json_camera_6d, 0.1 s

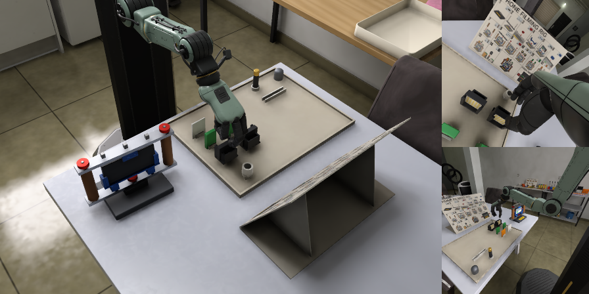R 20 -38 1289, -4 68 73, 62 59 -52, 41, tips 19 26 148, 30 86 150, 8 86 149, -13 49 80. Base. Camera 1778, 1 -70 -71
{"arm": {"position": [0.020, -0.038, 1.289], "rotation": [0.786, -0.430, 0.443, 0.617, 0.590, -0.521], "gripper": 0.041, "thumb": [0.019, 0.026, 0.148], "index": [0.030, 0.086, 0.150], "middle": [0.008, 0.086, 0.149], "ring": [-0.013, 0.049, 0.080]}, "base": [0.000, 0.000, 0.000]}

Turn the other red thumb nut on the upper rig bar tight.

{"arm": {"position": [0.021, -0.026, 1.303], "rotation": [0.787, -0.433, 0.439, 0.616, 0.585, -0.528], "gripper": 0.041, "thumb": [0.020, 0.026, 0.148], "index": [0.030, 0.086, 0.150], "middle": [0.008, 0.086, 0.149], "ring": [-0.013, 0.049, 0.080]}, "base": [0.000, 0.000, 0.000]}
